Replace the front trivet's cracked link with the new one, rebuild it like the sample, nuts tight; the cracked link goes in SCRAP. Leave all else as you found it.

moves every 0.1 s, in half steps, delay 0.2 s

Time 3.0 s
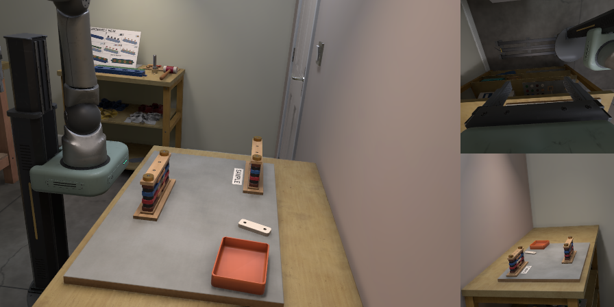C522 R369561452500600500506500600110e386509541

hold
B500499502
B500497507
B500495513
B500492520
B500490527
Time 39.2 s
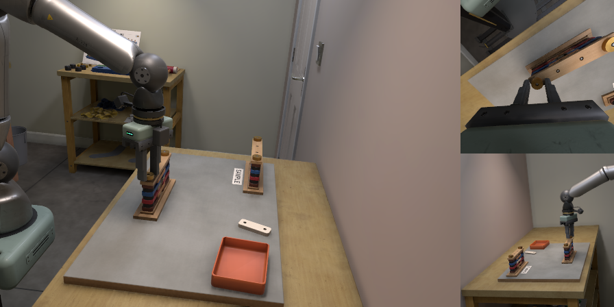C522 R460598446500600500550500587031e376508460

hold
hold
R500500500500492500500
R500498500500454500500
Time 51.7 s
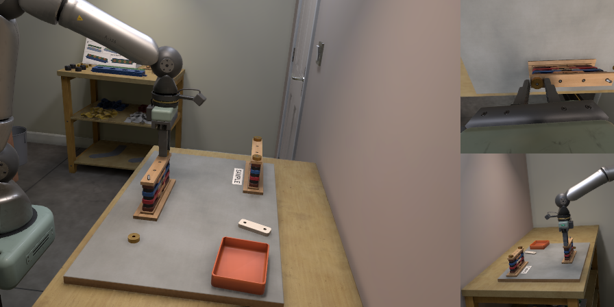C522 R463598484500600500491500400030e380509467

R500500500500604500500
R500500500500604500500
R500500500500604500500
R500500500500604500500
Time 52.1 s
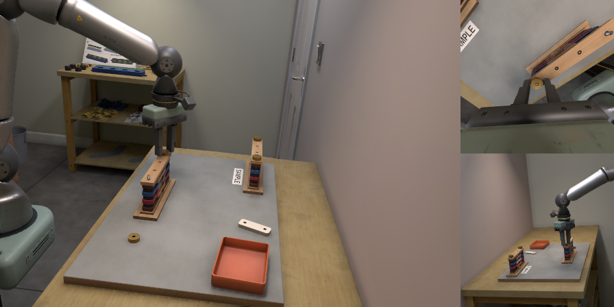C522 R463598484500600500424500434030e380509467

R500500500500604500500
R500500500500604500500
R500500500499604502500
R500500500499604502500
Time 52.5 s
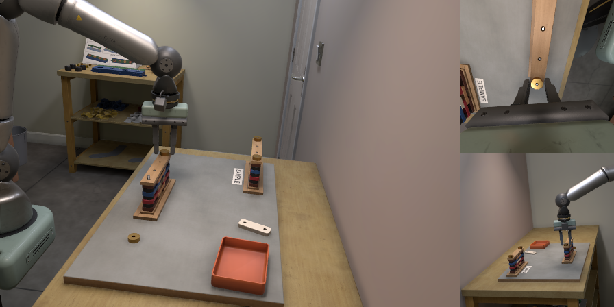C522 R463598484500600500400500509030e379509467

R500500500500604500500
R500500500501604498500
R500500500500604500500
R500500500500604500500
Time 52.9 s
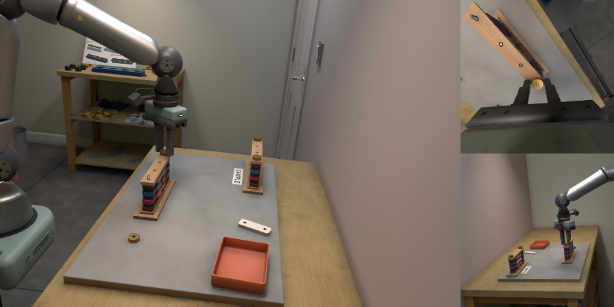C522 R463598484500600500437500578030e379509468

R499500502500604500500
R500500500500604500500
R500500500500604500500
R500500500500604500500
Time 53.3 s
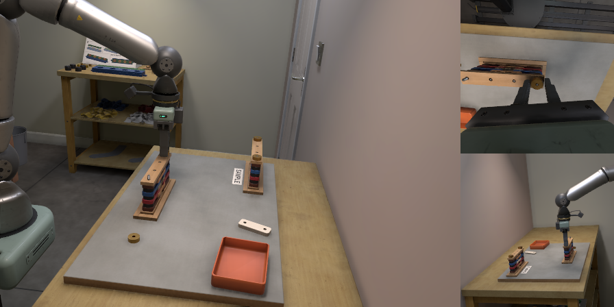C522 R463598484500600500513500599030e379509468

R500500500500604500500
R500500500500604500500
R500500500500604500500
R500500500500604500500
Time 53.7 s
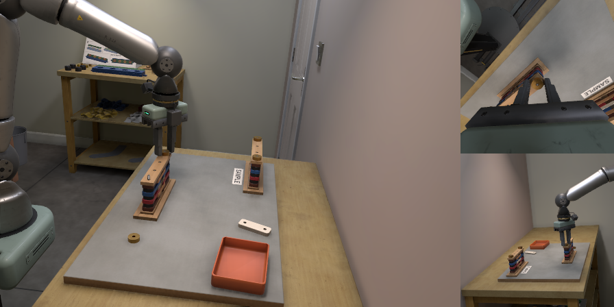C522 R463598484500600500580500560030e379509469

R500500500500604500500
R500500500500604500500
R500500500500596500500
R500500500501560498500
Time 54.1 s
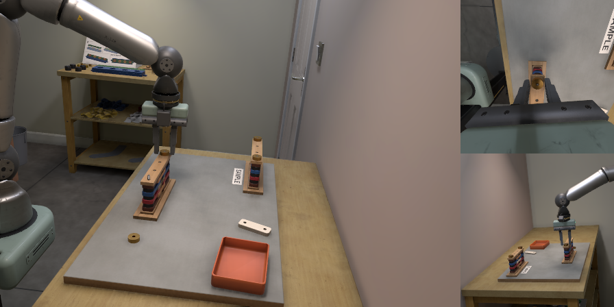C522 R463598484500600500599500484030e379509470

hold
R500500500500502500500
R500500500499500502490
hold
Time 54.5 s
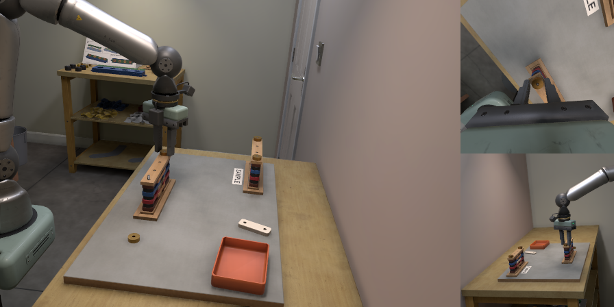C522 R463598484500600500586500449030e379509470

hold
hold
R500500500501492498500
R500500500501456498500
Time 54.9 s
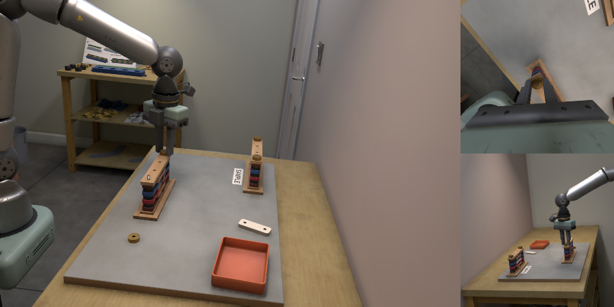C522 R463598484499600500586500449024e379509470

R500500500500416500500
R500500500500398500500
R500500500500396500500
R500500500500396500500
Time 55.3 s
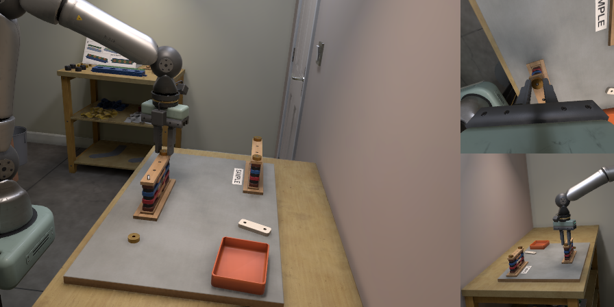C522 R463598484500600500600500491024e379509469

R500500500500396500500
R500500500500396500500
R500500500500396500500
R500500500500396500500
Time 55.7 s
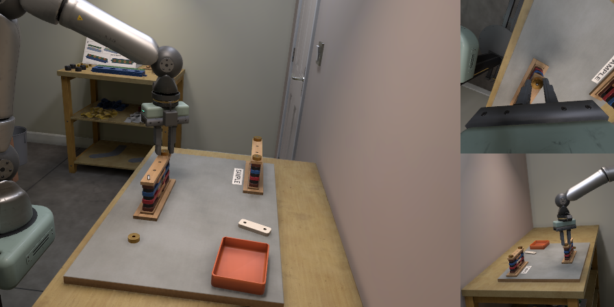C522 R463598484500600500576500565024e380509469

R500500500501396498500
R500500500501396498500
R500500500500396500500
R500500500500396500500
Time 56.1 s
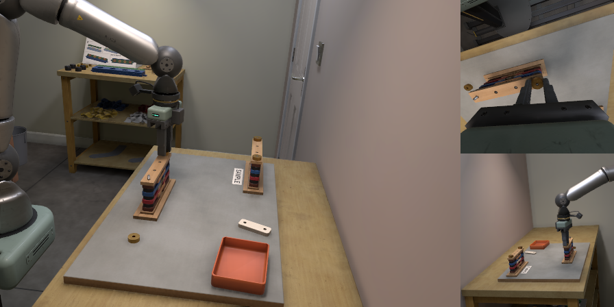C522 R463598484500600500506500600024e379509468

R500500500500396500500
R500500500500396500500
R500500500499396502500
R500500500500396500500
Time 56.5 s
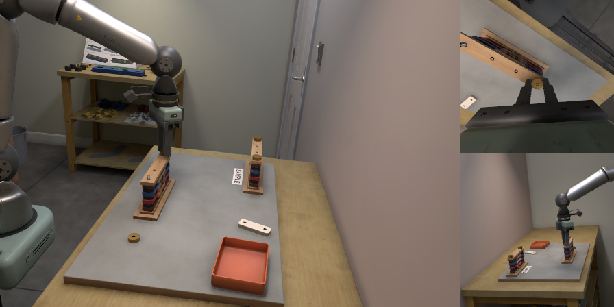C522 R463598484500600500432500573024e379509467

R500500500500396500500
R500500500500396500500
R500500500500396500500
R500500500500396500500
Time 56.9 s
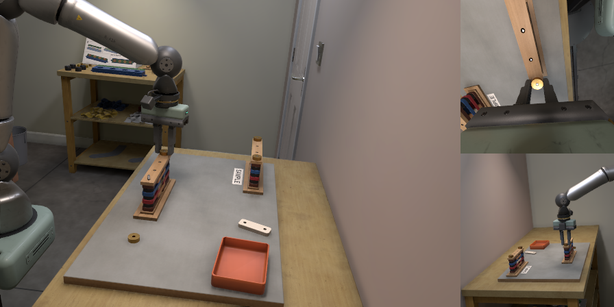C522 R463598484500600500400500502024e380509467

R500500500500394500500
R500500500500396500500
R500500500500398500500
R500500500500396500500
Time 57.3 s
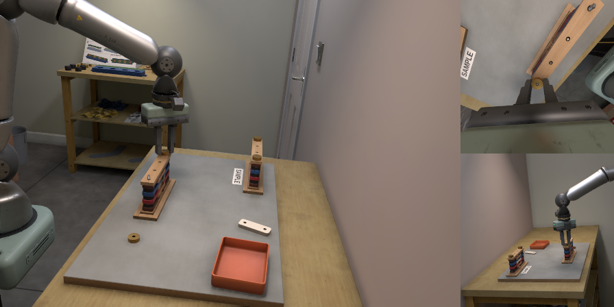C522 R463598484500600500429500429024e380509467

R500500500500402500500
R500500500500440500500
hold
hold
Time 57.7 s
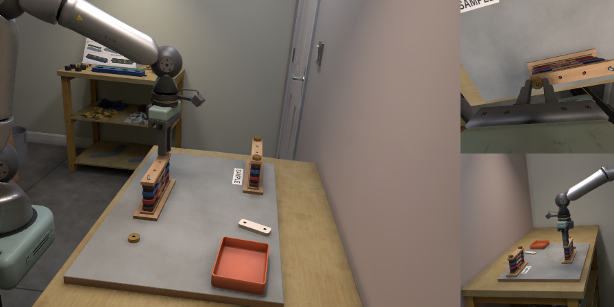C522 R463598484500600500495500400024e380509466

R500500500500500500500
R500500500500500500510
R500500500500500500507
hold
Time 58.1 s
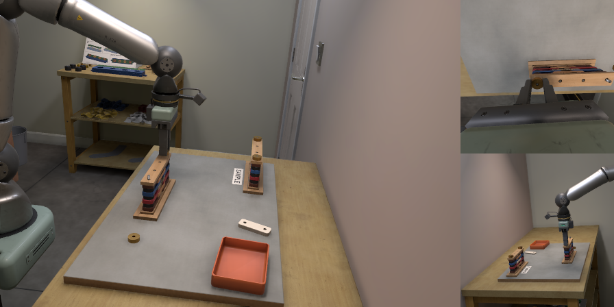C522 R463598484500600500498500400024e380509466

hold
R500500500500508500500
R500500500500544500500
R500500500500584500500
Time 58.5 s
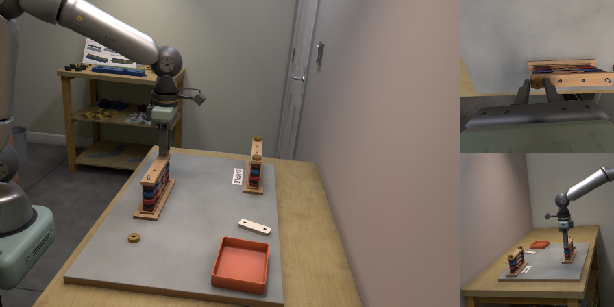C522 R463598484500600500496500400031e380509466

R500500500500600500500
R500500500500604500500
R500500500500604500500
R500500500500604500500
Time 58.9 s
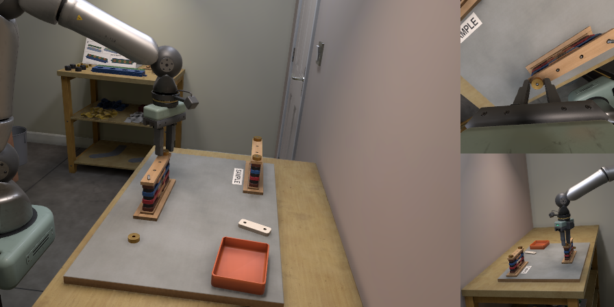C522 R463598484500600500431500428031e380509467

R500500500500604500500
R500500500500604500500
R500500500500604500500
R500500500500604500500
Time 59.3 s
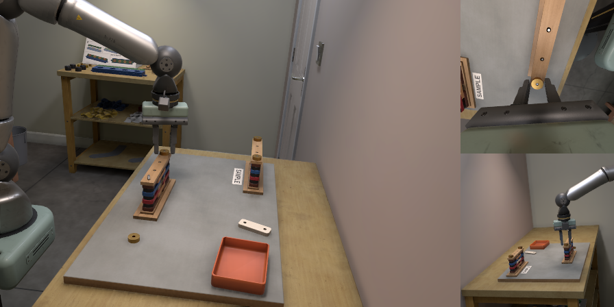C522 R463598484500600500400500499031e379509467

R500500500500604500500
R500500500500604500500
R500500500502604501500
R500500500502604501500
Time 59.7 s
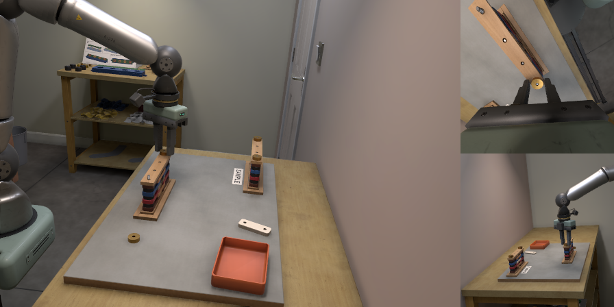C522 R463598484501600500430501571031e379509467

R500500500500604500500
R500500500500604500500
R500500500500604500500
R500500500500604500500
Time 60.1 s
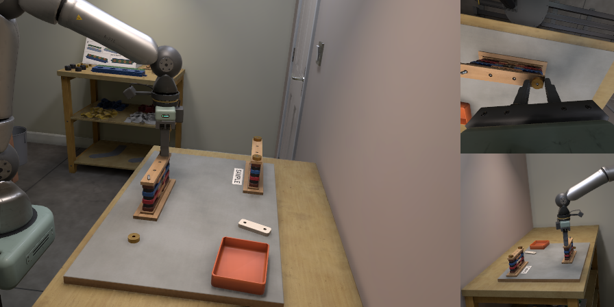C522 R463598484500600500503500600031e379509468

R499500502500604500500
R500500500502604501500
R501500498502604501500
R500500500500604500500
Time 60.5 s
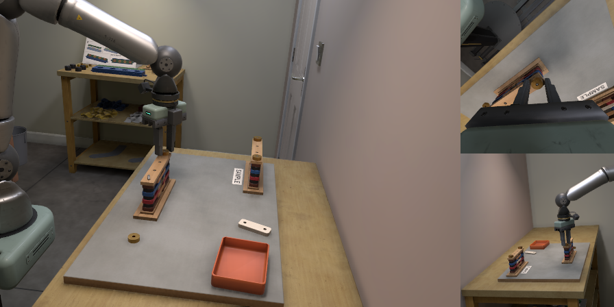C522 R463598484500600500574500567031e379509468

R500500500500604500500
R500500500500604500500
R500500500500604500500
R500500500500596500500
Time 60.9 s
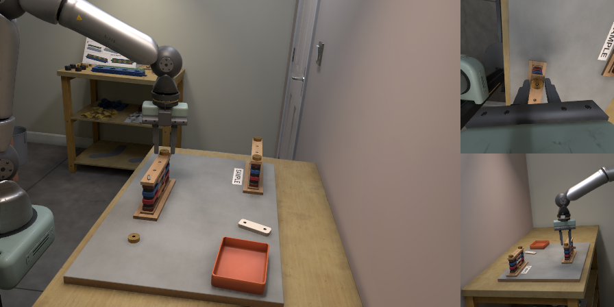C522 R463598484500600500600500494031e379509469

R500500500500558500500
R500500500500520500500
hold
R500500500500500500490
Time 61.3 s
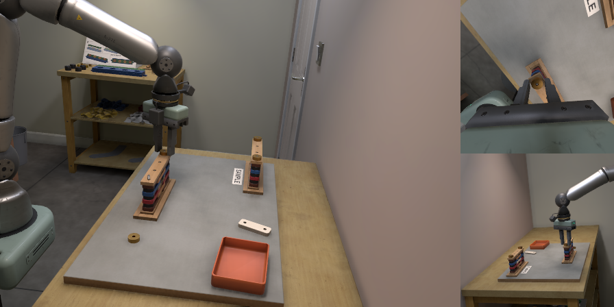C522 R463598484500600500586500449031e379509469

hold
R500500500500492500500
R500500500500454500500
R500500500500416500500
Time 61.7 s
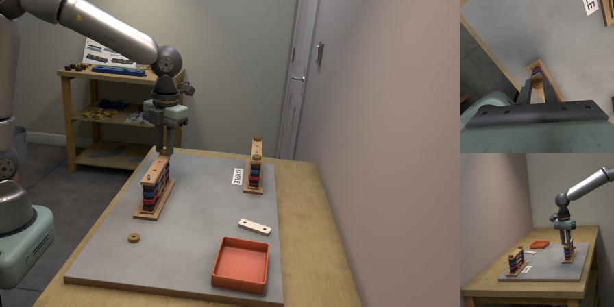C522 R463598484500600500587500451024e379509469

R500500500500400500500
R500500500500396500500
R500500500500396500500
R500500500500396500500
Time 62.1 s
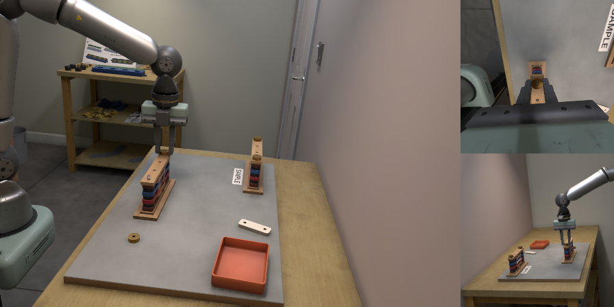C522 R463598484500600500598500520024e379509469

R500500500500396500500
R500500500500396500500
R500500500500396500500
R500500500500396500500
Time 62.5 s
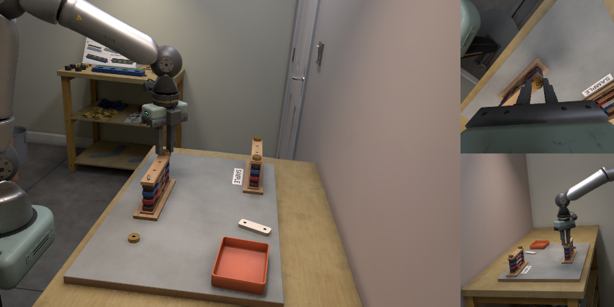C522 R463598484500600500553500585024e379509468

R500500500500396500500
R500500500500396500500
R500500500500396500500
R500500500500396500500
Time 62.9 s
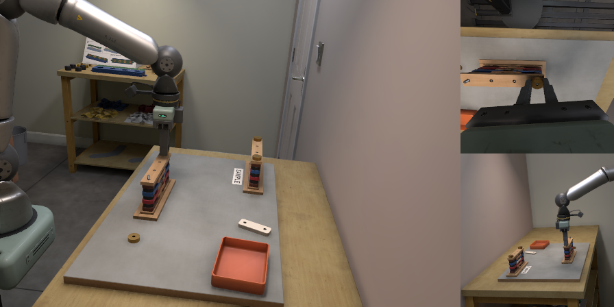C522 R463598484500600500476500597024e380509468

R500500500500394500500
R500500500500394500500
R500500500500396500500
R500500500500396500500
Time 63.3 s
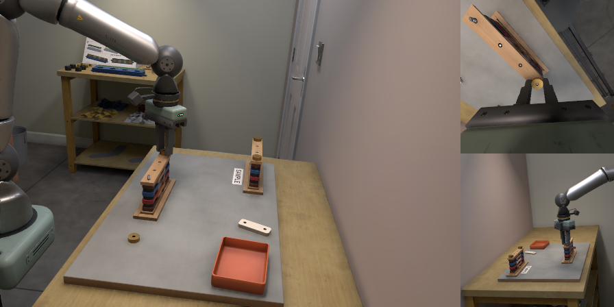C522 R463598484500600500413500550024e380509467

R500500500500396500500
R500500500500396500500
R500500500500398500500
R500500500500396500500
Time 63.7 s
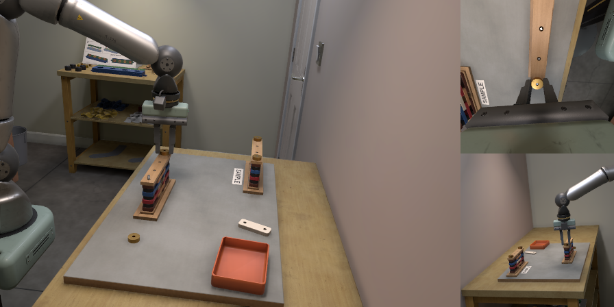C522 R463598484500600500404500472024e380509467

R500500500500396500500
R500500500500396500500
R500500500500396500500
R500500500500404500500
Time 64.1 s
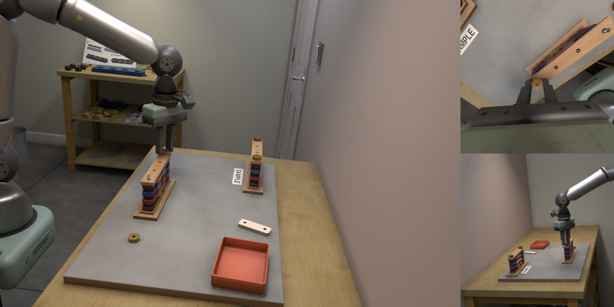C522 R463598484500600500453500412024e380509466

R500500500500440500500
hold
hold
R500500500500500500500
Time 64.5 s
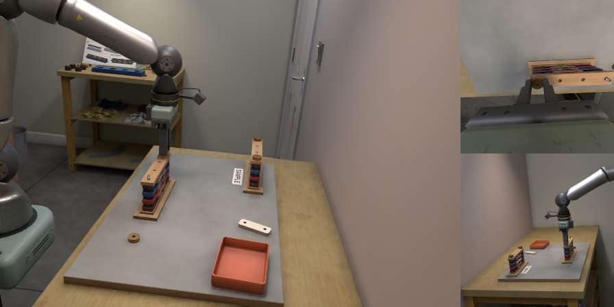C522 R463598484500600500498500400024e380509466

hold
R500500500500500500507
hold
R500500500500508500500
R500500500500544500500
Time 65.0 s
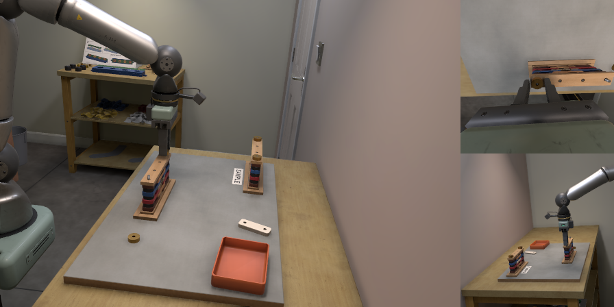C522 R463598484500600500498500400031e380509466

R500500500500584500500
R500500500500602500500
R500500500500604500500
R500500500500604500500
